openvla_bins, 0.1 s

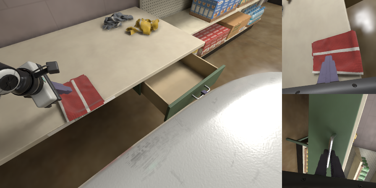R 338 0 736, -43 -49 76, -19 -77 -61, 11. L -289 -14 536, 3 8 100, 56 82 -9, 0. Base. Head -38 52. Camera 1318, 0 -61 -79

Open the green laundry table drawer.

129 129 127 128 128 128 0 128 128 128 128 128 128 0 128 128 128 128 128
